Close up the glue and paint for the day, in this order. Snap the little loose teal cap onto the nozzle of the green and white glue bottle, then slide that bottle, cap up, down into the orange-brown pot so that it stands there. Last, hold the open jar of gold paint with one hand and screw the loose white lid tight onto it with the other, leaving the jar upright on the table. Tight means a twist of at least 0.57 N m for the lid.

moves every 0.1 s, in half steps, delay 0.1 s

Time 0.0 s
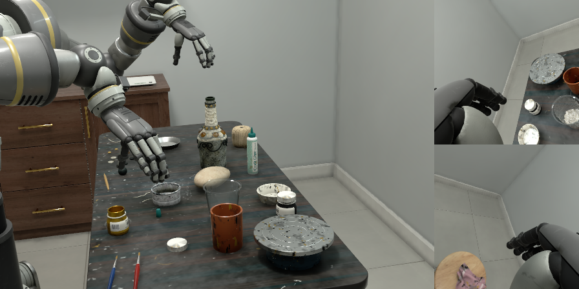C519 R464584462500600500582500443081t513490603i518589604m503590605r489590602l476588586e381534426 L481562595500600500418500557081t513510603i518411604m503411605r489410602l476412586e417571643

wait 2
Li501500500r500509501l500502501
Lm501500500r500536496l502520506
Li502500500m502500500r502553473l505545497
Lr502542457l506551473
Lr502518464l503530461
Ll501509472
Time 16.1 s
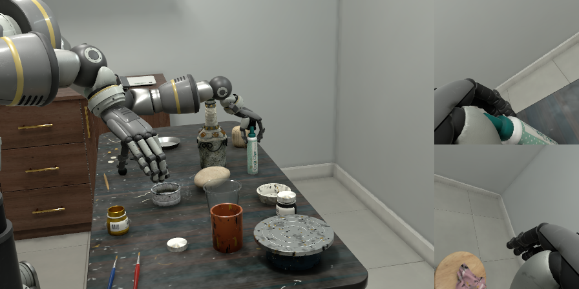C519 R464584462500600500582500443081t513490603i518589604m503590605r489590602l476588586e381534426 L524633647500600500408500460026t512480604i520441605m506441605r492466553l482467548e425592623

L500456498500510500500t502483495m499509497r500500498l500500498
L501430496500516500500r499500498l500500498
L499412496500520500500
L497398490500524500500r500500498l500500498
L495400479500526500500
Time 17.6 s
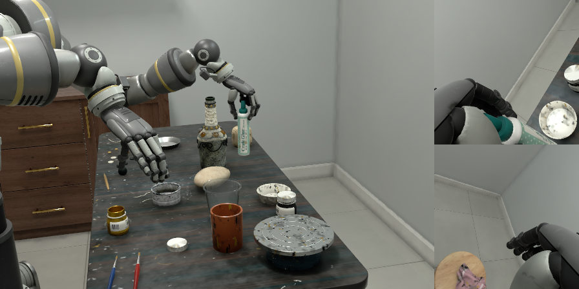C519 R464584462500600500582500443081t513490603i518589604m503590605r489590602l476588586e381534426 L514602598500600500403500523026t513480604i520442605m505441605r492465548l482466543e424590625

L479500396500524500500
L480502394500526500500
L480502394500526500500
L480500394500524500500
L480500394498524500500
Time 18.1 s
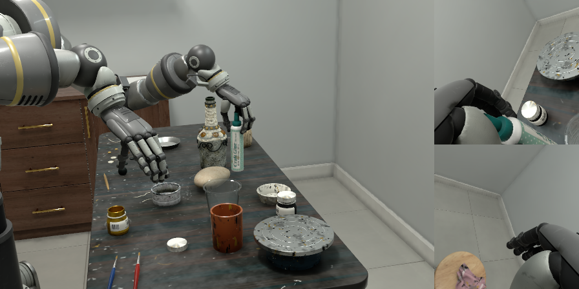C519 R464584462500600500582500443081t513490603i518589604m503590605r489590602l476588586e381534426 L508602569500600501411500545026t513480604i520442605m505441605r492465548l482466543e430591619

L480500394498526500500
L479502396498526500500
L481502401500524502500
L483504413500520502500
L485508427498518500500
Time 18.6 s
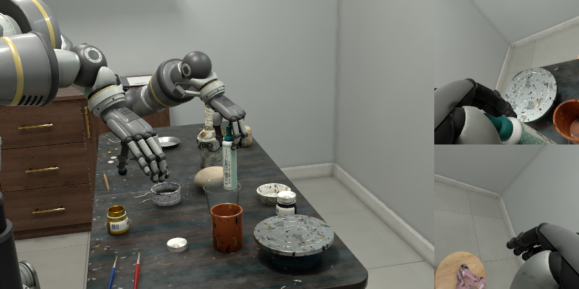C519 R464584462500600500582500443081t513490603i518589604m503590605r489590602l476588586e381534426 L503602541500600500424499565026t513480604i520442605m505441605r492465548l482466543e438593607

L489512444498514500500
L491510459500510500500
L495506477
hold
hold
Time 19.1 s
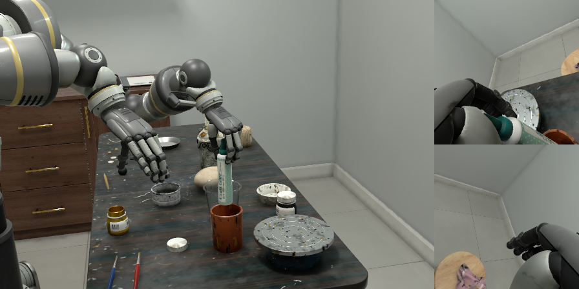C519 R464584462500600500582500443081t513490603i518589604m503590605r489590602l476588586e381534426 L500605529500600500430500572026t513480604i520442605m505441605r492465548l482466543e440595601

hold
hold
Rr500499500
Ri501500500m501500500r500483501l501493503
Ri502500500r501456489l503469505
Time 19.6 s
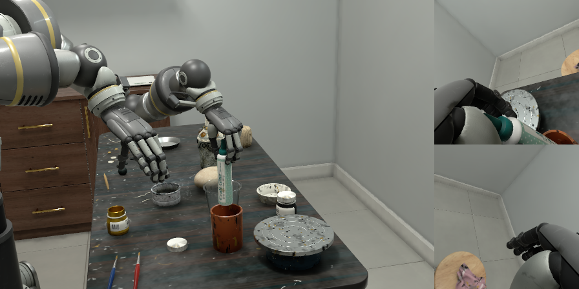C519 R464584462500600500582500443081t513490603i518589604m504590605r489585603l477586587e381534426 L500605530500600500430500572026t513480604i520442605m505441605r492465548l482466543e440595601

Rm502500500r502448464l506449488
Rr502466456l505456464
Rr501489468l504480461
Rl500498478
Rr500500496l500500495
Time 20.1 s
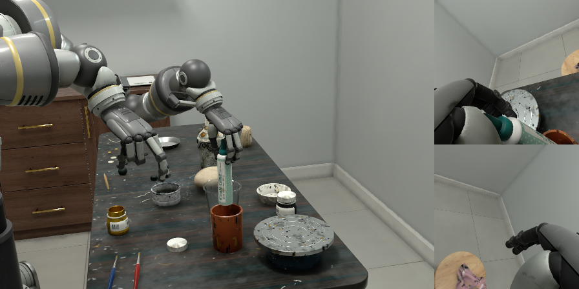C519 R464584462500600500582500443081t513489603i520589604m505590605r491533557l482533552e381534426 L500605530500600500430500572026t513480604i520442605m505441605r492465548l482466543e440595601

Rl500500498 L500502500
L500520500t501483496i498510497m501509497r499499499l500499499
L500540500
L500560500
L500572500
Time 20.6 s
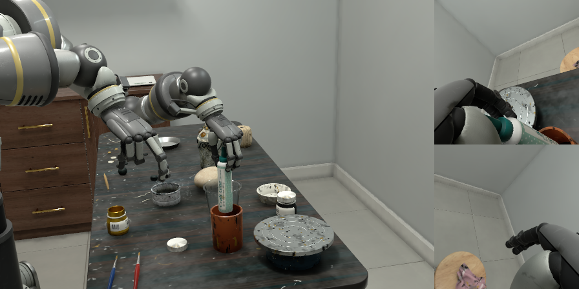C519 R464584462500600500582500443081t513489603i520589604m505590605r492533556l482533550e381534426 L500613530500600500430500572026t512481605i520443605m506442605r491464547l482465543e437597602

L498574500
L500564500
L500552500
L500540500
L500526500
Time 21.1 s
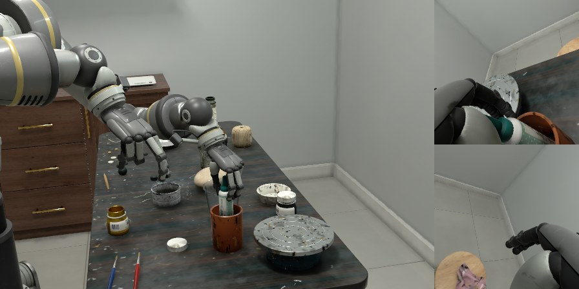C519 R464584462500600500582500443081t513489603i520589604m505590605r492533556l482533550e381534426 L500629530500600500430500572026t512481605i520443605m506442605r491464547l482465542e432601602

L500514500
L500506500e493506495
L500502500
hold
hold
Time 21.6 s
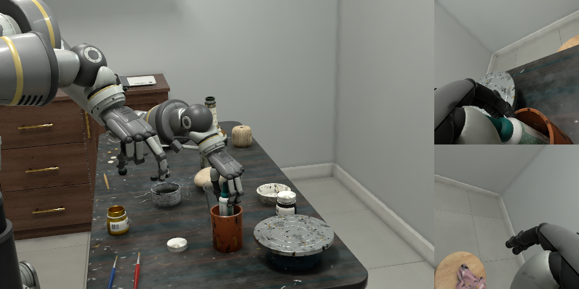C519 R464584462500600500582500443081t513489603i520589604m505590605r492533556l482533550e381534426 L500631530500600500430500572026t512481605i520443605m506442605r491464547l482465542e430602601

R492510515506498497500t500502501i500497501m500498500 L500500500t502486496i499506498m500506498
R481518534513494496500t500501500m500499500 Lt500495499i499502499m500502499
R471530553521492493500t500512503i500492502m500494501r500501498l500500499 Lt500501500i500499500m500499500
R463538568528490490500t500502501i500499500m500497500r500501499 L500496500
R458544575532488488500 L500480500t500501500m500499500
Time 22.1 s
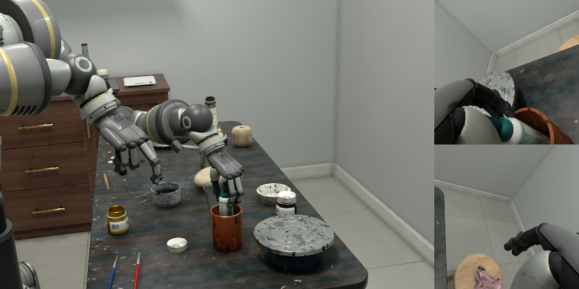C519 R458591473505599515585503448075t513496605i520583606m505585606r492534555l482533550e378541424 L500631530500600500430500572029t512483605i520441605m506440605r491464547l482465542e431602601

R455546579534488488500r500500501l501500500 L500460500i500499500m500499500
R455548581534488488500 L500438500t500502500i500497500m500497500
R455548581532486486500 L496426499500498500500t500506500i500493500m500494500r500500501l500501502
R455548583532486486500 L474434501500496500500t500508500i500491500m500491500r500501503
R455548583534488488500 L447456501500494500500t500510500i500489500m500489500r500502506l501501505
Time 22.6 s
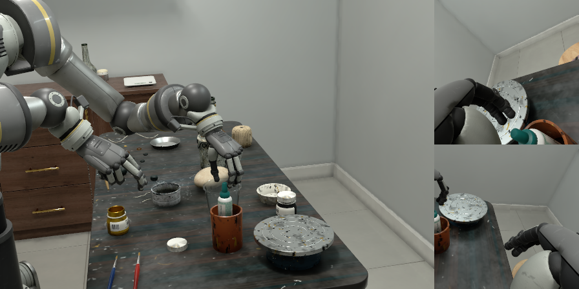C519 R447603497513588545592506461080t513493604i520586605m505585605r492534556l482533550e370558423 L498616530500600500429500570041t512488605i520435605m506434605r491465548l481466544e434599602

R457548581534488488500 L429492505500490500500t500510500i500489500m499489500r500500504l500500503
R457548581534486486500 L421524504500488500500t500511500i500489500m499489500r500500502l500500502
R457550579532486486500 L421546502500488500500i500492500r500500502l500500501
R460548575532488488500e453594534 L429560501500488500500l500500501
R467542566534488488500e433602546 L443572503500488500500m500499500l501500501
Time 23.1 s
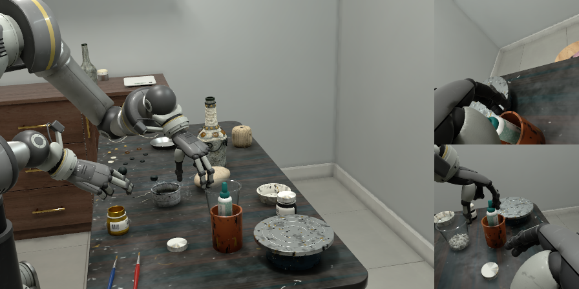C519 R435616519515568572597505474080t513493604i520586605m505585605r492534556l482533550e360582429 L478622530500600500422500562069t512502605i520420605m505419605r491466553l481466548e420605608

R475540553532488488500e425596551 L457580502500488500500r500500502l501500501
R477548549526490489500e432586560 L470580500500490500500
R479560554521492493500e445576565 L482574500500492500500l500500501
R483568552517494494500e457562563 L490560501500494500500
R488570545513496494500e470546557 L492546501500496500500
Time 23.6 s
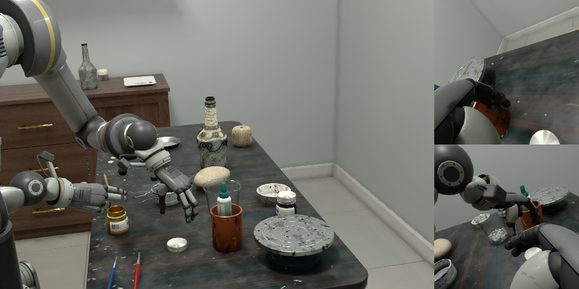C519 R429630535513548587599502484080t513493604i520586605m505585605r492534556l482533550e344605445 L470642531500600500417500555070t512502605i520419605m505419605r491466555l482466549e406610608

R494562531511496495500e482532544 L496526501
R499548520508498497500e492520531 L500508500500498500500
R503528508e498510516
Re499502504
L500498500
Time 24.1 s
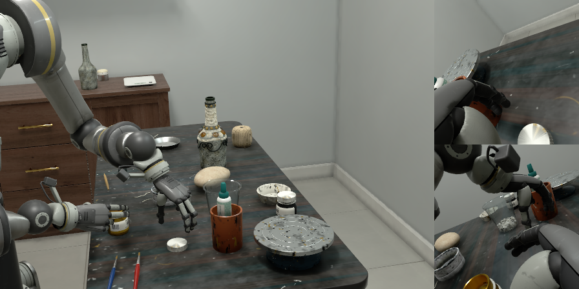C519 R428640540513542590599500486080t513493604i520586605m505585605r492534556l482533550e342609452 L470646531500600500416500554070t512502605i520419605m505419605r491466555l482466549e404611608

hold
R500504502t500502500i500497500m500498500 L500502500t500499500i500502500m500502500l501501501
R501522508t500505500i500495500m500495500 L500514500t500496500i500506500m500505500
R502540516t500512502i500494501m500494500r500500499e501514526 L500526500m500505500
R503552525t500501500i500499500m500499500r500499500e501520540 L500536498t500496500
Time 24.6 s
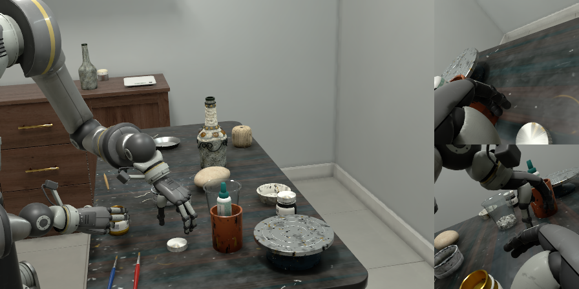C519 R428645542513542590599500486069t513499605i520581605m505581605r492534555l482533550e342611455 L470649531500600500416500554062t512499605i520424605m505423605r491466555l482467550e404611607

R506556533t500504500i500497500m500498500r500500499e504522549 L500540498i500502500m500502500
R507542539t500516500i500491501m500491500r500500498l500500499e505520551 L500536500t501491500i499505500m500505500r500500498l500500498
R507524541t500499500i500499500m500499500r500501500l500500501e504518549 L500528500t500501500i499500500m501500500r500501500l500499500
R503512537t500493499i500504500m500503500r500500501l500500501e501514540 L500520500t500501500i500498500m500499500l500500501
R503506527i500506499e498510530 L500514500m500498500r500500501l500500501
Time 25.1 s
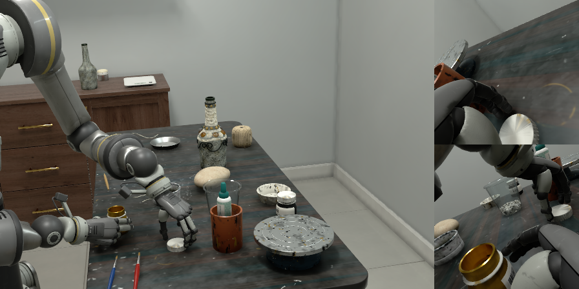C519 R430654552513542590599500486063t513503605i520578606m505578605r492534555l482533550e343616468 L470657531500600500416500554057t513496605i520426605m505426605r491467555l482467550e402612606

R502502512e500504516 L500508500
Re499502506
hold
R500500500
Rt500502500i500498500m500498500 Li500502500m500502500
Rt500505500i500494500m500495500 Lt500497500i500505500m500505500
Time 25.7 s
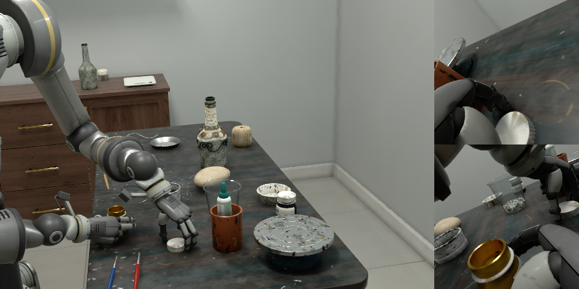C519 R430655553513542590599500486069t513499605i520580605m505580605r492534556l482533550e343617470 L470658531500600500416500554058t513496605i520426605m505425605r491466556l482467550e402612606

Li500506500m500505500
Rt500505500i500494500m500495500 Lt500497500i500505500m500505500
Rt500505500i500494500m500495500 Lt500497500i500505500m500505500
Rt500505500i500494500m500495500 Lt500497500i500505500m500505500
Rt500504500i500495500m500495500 Lt500497500i500505500m500505500
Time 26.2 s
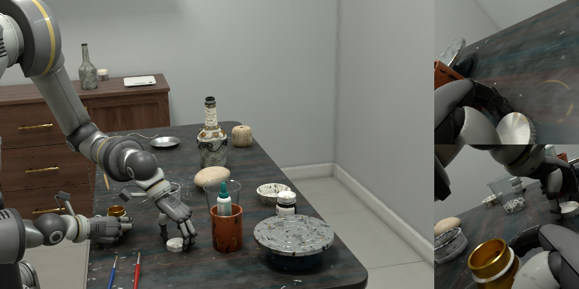C519 R430655553513542590599500486052t513507605i520571605m505572605r492534556l482533550e343617470 L470658531500600500416500554046t513492605i520434605m505434605r491466556l482467550e402612606

Rt500504500i500495500m500495500 Lt500501500i500505500m500505500
Rt500499500i501500500m500495500 Lt500493499m500503499
Rt501516498i500493499m500493498r500500499l500500499 Lt502473495i499510498m500510497r500500498l500500498
Rt502535492i499484498m500486496r500500497l500500498 Lt504457487i498518496m500517494
Rt504547483i498478495m499480493l501500498 Lt504455484i498521494m499520493r500500497l501500498
Rt504544484i498478495m499479493r500500498l501500498 L500498500t504455482i497525492m499523491l501499498
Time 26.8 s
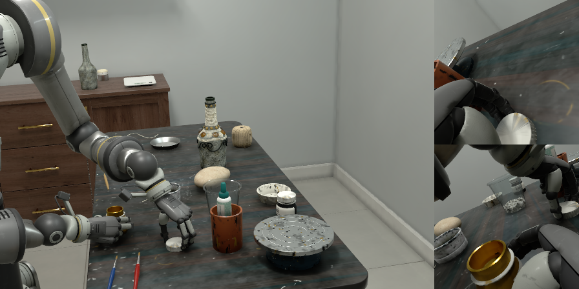C519 R430655553513542590599500486046t513509604i520568605m505569605r492534554l482533549e343617470 L470658531500600500416500554040t513489604i520436605m505436605r491466554l482467548e402612606

Rt504545483i497475494m499476492r500500498l501500498 L498486502500494500500i497526492m499524491r500500498
Rr500500498 L498470502500486500500t505455482r500500498l500500498
Rr500500498l500500498 L496454501500476500500r500500498l500500498
L494442503500468500500
Rr500500498l500500498 L487438508500464500500t505454481i497525492m501522491r500500498l500499498
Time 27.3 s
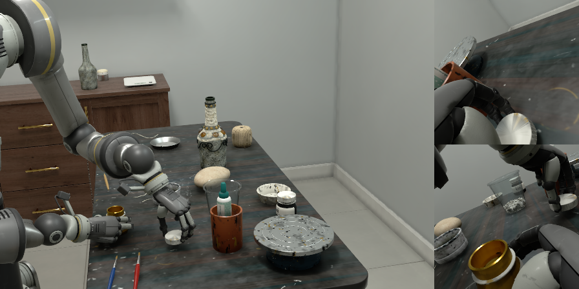C519 R430655554513542590599500486045t513510605i519567605m504568605r492534551l482533546e343617470 L469650531500600500409500542040t512489605i520437605m503437605r492466551l482466545e398615602

L480440512500464500500
L472452516500464500500
Rr500501498l500501499 L465464520502464500500r500499498l500499499
L456476525502464500500
L448486529500462502500e456500500
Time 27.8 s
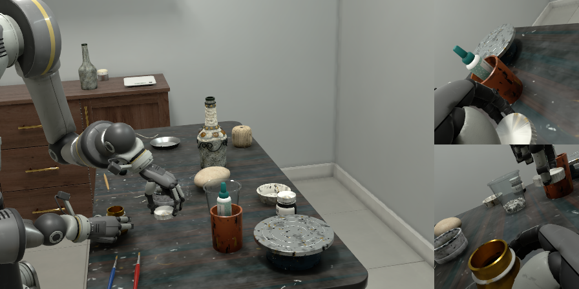C519 R430655554513542590599500486045t513510605i519567605m504568605r492534548l482534544e343617470 L462637535500600500400500509040t513489605i520437605m504437605r492466548l482465543e387618595

L441494535500462500500e457494519
L436500538502464500500r500499500e447492519
Rr499501499l500501499 L435504538500464500500e452488524
L437504536500466500500e456486526
L436504538500476500500e446480529
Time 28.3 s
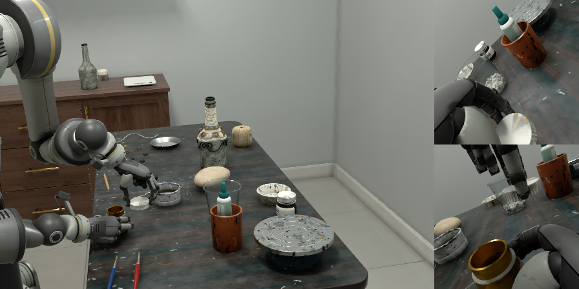C519 R430655553513542590599500486045t513510605i519567605m504568605r492535547l482535543e343617470 L445636545500600500404500473040t513489605i520437605m504437605r492465547l482465543e374615601

L435504536500486502500e437472534
L445504531500492500500
L460504525502494500500
L478510513
L494514503
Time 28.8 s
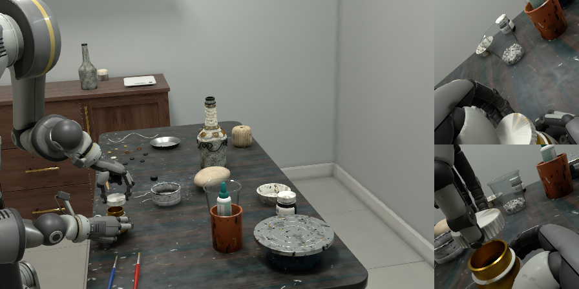C519 R430655553513542590599500486045t513510605i519567605m504568605r491535547l482535543e343616470 L431637554500600500407500462040t513489605i520437605m504437605r492465547l482465543e362608608

L500512500
hold
hold
hold
L502504498
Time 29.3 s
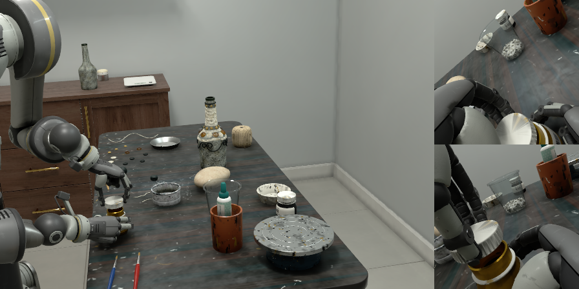C519 R430655553513542590599500486045t513510605i519567605m504568605r491535547l482535543e343616470 L430639554500600500407500462040t513489605i520437605m504437605r492465547l482465543e361608609

Rt503545482m500476493r500501500 L504510499
L504512499
L502512498
L500512500
L500512500
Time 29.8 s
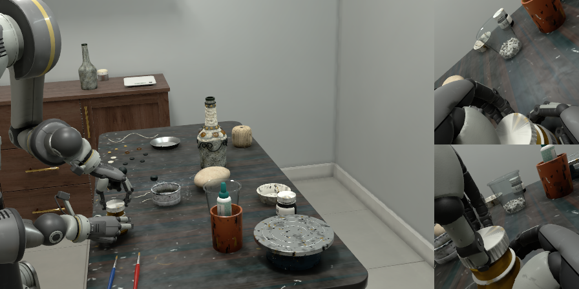C519 R430655553513542590599500486045t512510604i519567605m504568605r491536547l482535543e343616470 L431642554500600500407500462040t513489605i520437605m504437605r492465547l482465543e361608608

L500512500
L500512500
L500508500
hold
Lt504454482r500499499
hold
L500504500500504500500
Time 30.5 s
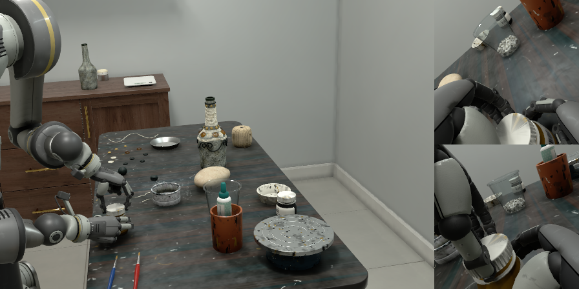C519 R430655553513542590599500486045t512510604i519568605m504569605r491536547l482535543e343616470 L431644554500600500407500462040t512489605i520437605m504437605r492464547l482465543e361608609

L500504500500526500500
L500504500500554500500e540466580
L500504500500572500500
L500504498500584500500e586432612
L500504498500588500500
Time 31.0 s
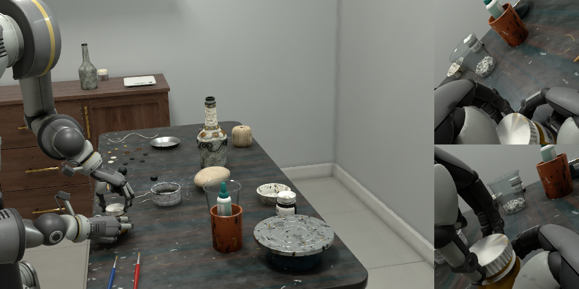C519 R430655553513542590599500486045t512511604i519568605m504569605r491536547l482535543e343617470 L431644553501600500401501512040t512489605i520437605m504437605r492464547l482465543e374598629

L500504500500588502500
L500502500500586502500
L500502500500584500500e639400549
L500504500500578500500
L500504498500572500500
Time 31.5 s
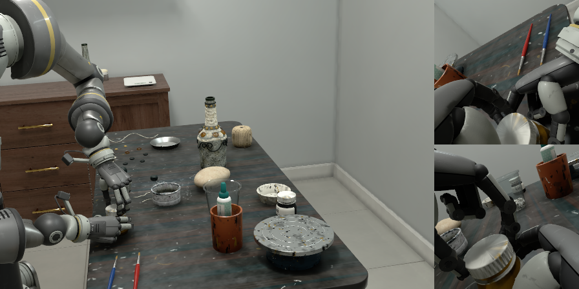C519 R430655553513542590599500486045t512511604i519568605m504569605r491536547l482535543e343617470 L430644553500600500438500579040t512489605i520437605m504437605r492464547l482465543e407573645

L500502500500566500500
L500502500500560500500
L500504500500556500500
L500502502500556500500
L500502502500556500500
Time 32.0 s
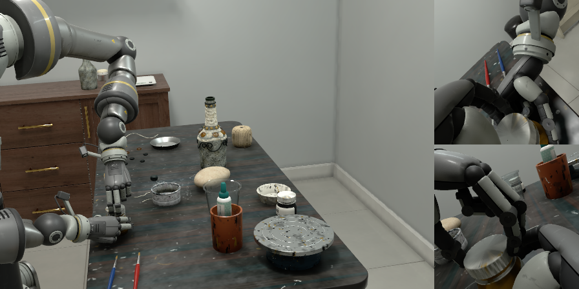C519 R430655553513542590599500486045t512511604i519568605m504569605r491536547l482535543e343617470 L430644553500600500490500600040t512489605i520437605m504437605r492464547l482465543e431557641

L502502502500554500500
L502502502500552500500
L502504502500552500500
L500504502502554500500
L500502502502566500500
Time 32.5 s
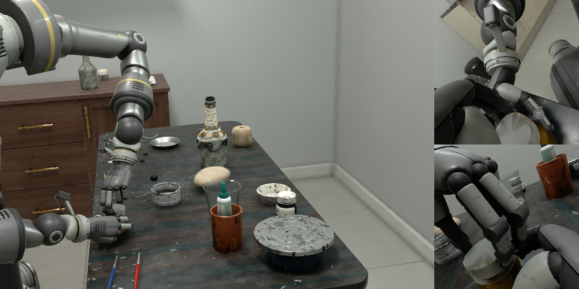C519 R430655553513542590599500486045t512511604i519568605m504569605r491536547l482535543e343617470 L430645553500600500539500592040t513489605i520437605m504437605r492464547l482465543e437556637

L500502500500582500500
L500502500500598500500
L500502502500606500500
L500502502500608500500
L500502502500610500500
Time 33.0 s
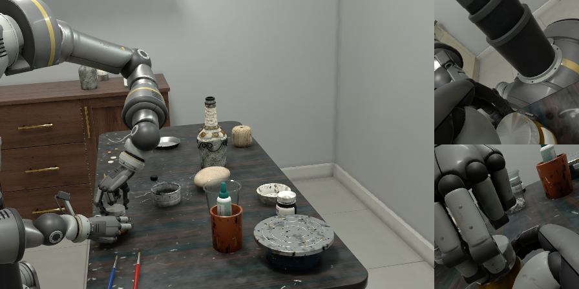C519 R430655553513542590599500486045t512511604i519568605m504569605r491536547l482535543e343617470 L430645553500600500596500528040t513489605i520437605m504437605r492464547l482465543e440571627

L502502502502610500500
L502502500502610500500e531538430
L502502500500610500500
L502502500500608500500
L502502500500604498500e532506442
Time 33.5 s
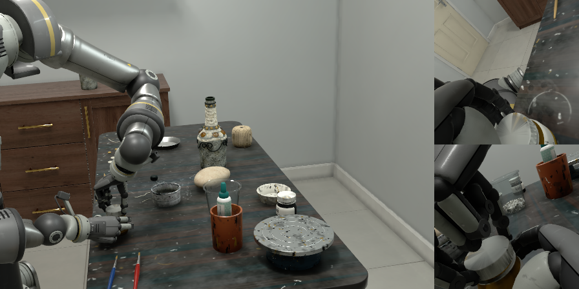C519 R430655553513542590599500486045t512511604i519568605m504569605r491536547l482535543e343616470 L430645554499600499574500432040t513489605i520437605m504437605r492464547l482465543e447581610

L502502500500598498500e546480440
L504502501500588498500t499454481i498526491m502521492e546468442
L504502501500578500500e539468447
Rt501544483 L504502501500570500500t491455481m502519493e535468448
L506502499500562498500t487454481m501518493e533468452
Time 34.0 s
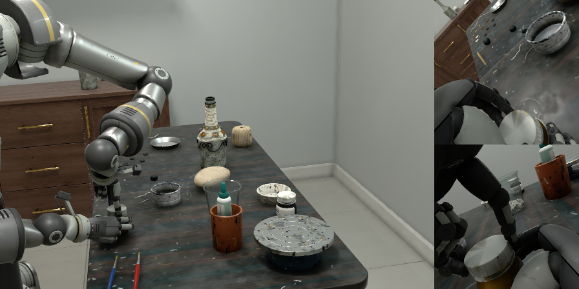C519 R431655553514542589599500484045t516511605i519568605m504568605r491536547l482535543e342617471 L430645554499600500506500400038t527489604i520437605m504441605r492464547l482465543e458573595

L506502499498540498500
Rt497545482 L504502499498518498500t483455481
hold
hold
Lt488462488i498520495m502514495
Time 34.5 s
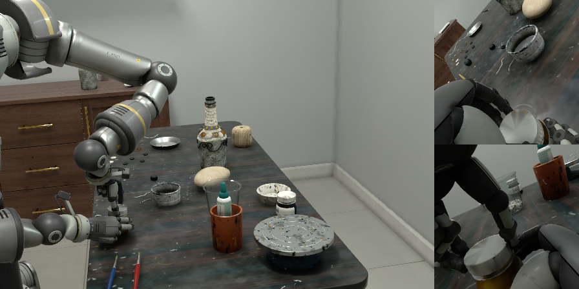C519 R431655553515543589599500483045t516511605i518568605m503568604r491536547l482535543e341618472 L430645554499600501491501400037t527489604i520437605m503441604r492464547l482465543e460571592

Rt495545482 Lt495488499i499507499m501505499
Lt500501500i501500500m500499500
Li501500500
L504502499t496501500i501499500
Lt498501500i500499500m501500500
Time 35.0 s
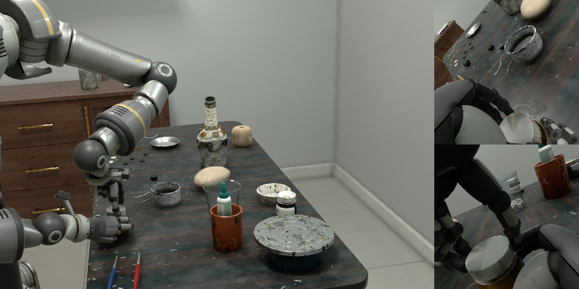C519 R430654553514542590599500485045t510511604i519568605m504569605r491536547l482535543e342617471 L430645554500600500489500401040t528490604i520435605m502439605r492464547l482465543e460571592

R498502502500496500500 Lt498503500i500497500m500498500
Lt494506500i500494500m501493500r500501502l500501502
Lt490506501i500491500m502488500r500501503l500501503
Lt490504501i500492500m502487500r500502506l501502504
R500504500 Lt492501500i500496500m502494500l500500503
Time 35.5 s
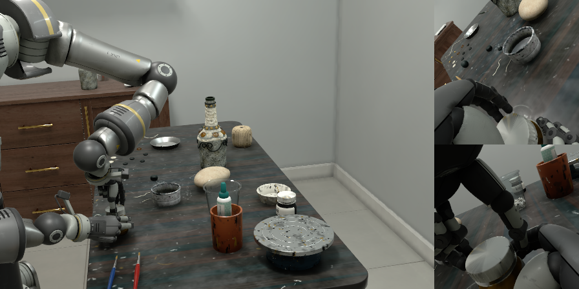C519 R430654554512542590599500486045t509511604i519567605m504569605r491536547l482535543e343617470 L430645554500600500488500401058t518497605i520426606m504427605r492465550l482466546e460571592

Rt504544483m501475492 Lt495499500i501500500m501500500r500500503l500500501
Li500501500m501502500r500500502l500500501
Lt498499500i500501500r500500502l500500501
hold
Lr500500501l500500501
Rt505544483i498476494m498476493 Ll501501502
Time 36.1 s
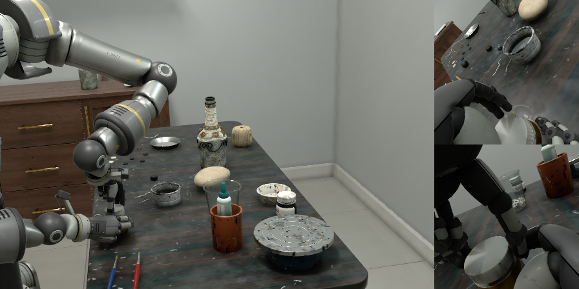C519 R430654554512542590599501486045t509510604i520567605m507569605r491536547l482535543e343617470 L430645554500600500488500401057t513495604i520426605m505426605r492466555l481466549e460571592

Rt503535490i498482496m499481495 L500498500e505492495
Rt501513498i499494499m500493499 L500488500e509482491
R500502500t499500500i499500500m501500500 L502474500e513470490
Rt499500500i499501500m500501500 L502460500e520458488
Rt499500500 L504446501e519452492
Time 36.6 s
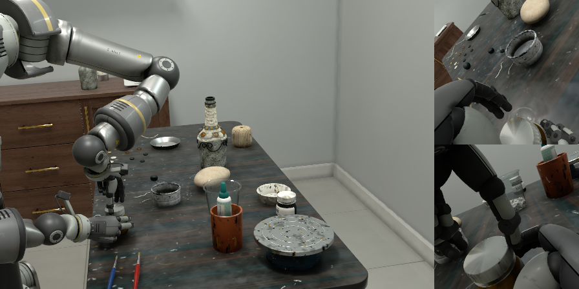C519 R430654553512542590599500486049t510508604i520569605m507571605r491536547l482535543e343616470 L430640554500600500488500401057t513495604i520426605m505426605r492466555l482467550e463565590

Rt499500500i500501500m500501500 L508440499e519446494
Rt499498500i500502500m500503500 L512438498e514446500
Rt501495500i500506500m500507500r500499502l500500501 L517438496e509452507
Rt502493500i500509500m499509500r500499503l500499503 L521440497e507450509
Rt503492500i500510500m499509500r500497504l501497503 L519448496e508450503
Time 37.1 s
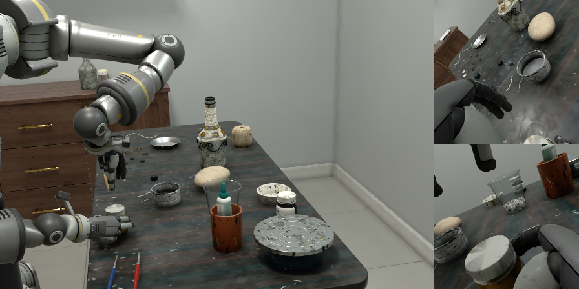C519 R430655554512542590599500486061t510503604i520575605m507578605r491535549l481535544e343616470 L434623553500600500488500401057t513495604i520426605m505426605r492466555l482467550e467551590

R501498496t502492500i500509500m499510500r500499505l501499504 L515460496e506462503
R498496482t502492500i499507500m499509500l500500503e491498489 L508478499
R495492463t501495500i500505499r500501503e485494474
R491480442i500502500m500501500r500500502l500500501e484486452
R491468428i500499500m500499500l500500501e484476435 L500500498
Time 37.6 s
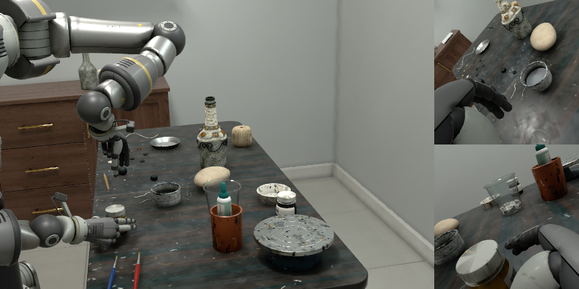C519 R429652546512542590599500486081t512493604i520585606m505589605r492534554l482533548e340615464 L436617553500600500488500401057t513495604i520426605m505426605r492466555l482467550e467545591

R492452436m500498500r500500501
R494440453m500497500l501500501
R495442465
R497454473
R498474486
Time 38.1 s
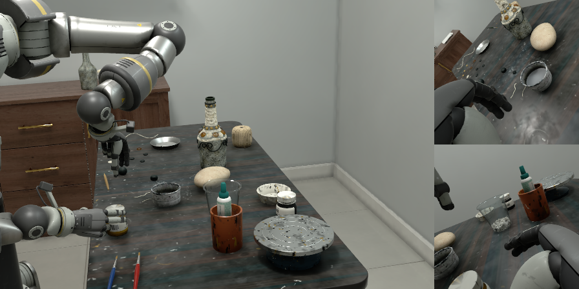C519 R427638533512542590599500486081t512493604i520586605m505586605r492534555l482533550e335610452 L436617553500600500488500401057t513495604i520426605m505426605r492466555l482467550e467545591

R499492496
hold
hold
hold
hold
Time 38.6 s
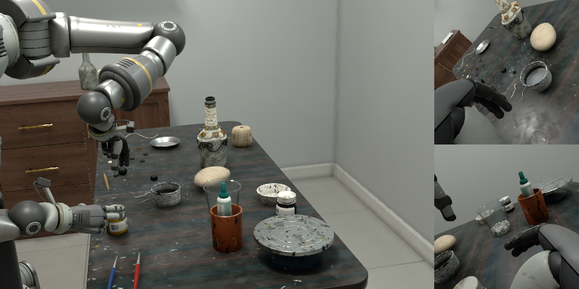C519 R427637532512542590599500486080t512493604i520586605m505586605r492534555l482533550e335609451 L436617553500600500488500401057t513495604i520426605m505426605r492466555l482467550e467545591

hold
hold
hold
hold
hold
